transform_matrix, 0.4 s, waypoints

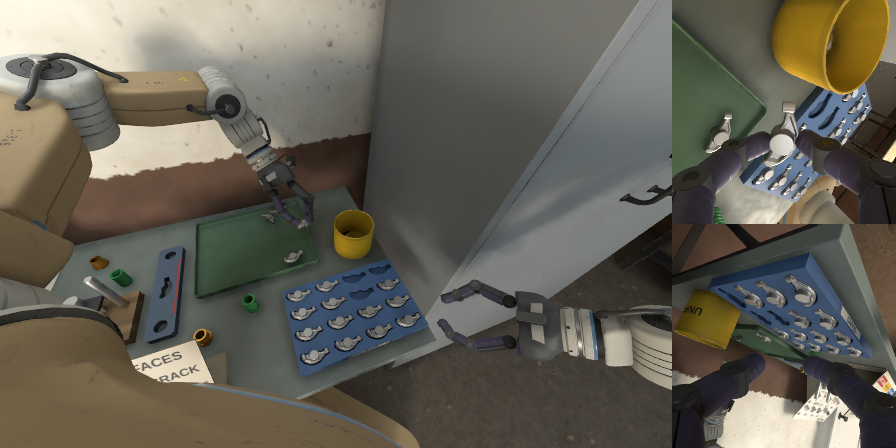R 338 -72 929, 6 83 -56, -96 -11 -27, 27, tips 0 -22 146, 0 22 147. L 423 269 934, -11 -59 -80, 14 -81 57, 15, tips 0 16 145, 0 -16 146. Base. Head 25 47. Camera 96 33 1346, 62 29 -73, 42 -91 0
right matrix: 0.280 -0.958 0.064 0.338 -0.550 -0.106 0.828 -0.072 -0.786 -0.267 -0.557 0.929; gripper: 0.027; thumb: 0.000 -0.022 0.146; index: 0.000 0.022 0.147
left matrix: 0.984 0.144 -0.109 0.423 0.053 -0.807 -0.588 0.269 -0.172 0.573 -0.801 0.934; gripper: 0.015; thumb: 0.000 0.016 0.145; index: 0.000 -0.016 0.146
base: 0.000 0.000 0.000
head: 0.431 0.820

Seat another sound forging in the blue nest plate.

right matrix: -0.012 -0.997 0.079 0.340 -0.173 0.080 0.982 -0.092 -0.985 -0.002 -0.173 0.947; thumb: 0.000 -0.021 0.146
left matrix: 0.990 -0.009 -0.139 0.408 -0.111 -0.651 -0.751 0.216 -0.083 0.759 -0.645 0.947; gripper: 0.001; thumb: 0.000 0.007 0.142; index: 0.000 -0.001 0.140
head: 0.428 0.819
